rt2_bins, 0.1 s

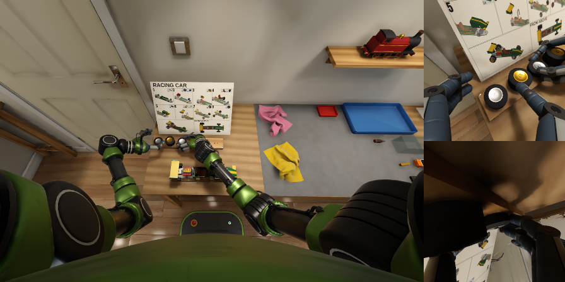R 545 165 836, 33 75 -57, -85 50 16, 41, tips 0 -30 144, 12 32 147, -12 24 145. L 544 302 876, 71 -41 -57, -58 -80 -16, 75, tips 0 47 146, 12 -45 147, -12 -46 147. Base. Head 0 62. Camera 98 2 1684, 47 0 -88, 0 -100 0

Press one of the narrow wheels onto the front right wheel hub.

0 128 128 136 133 132 126 255 128 128 128 128 127 127 128 129 128 128 128 128 128 128 128 102 128 128 128 128 128 128 128 128 128 128 128 128 128 128
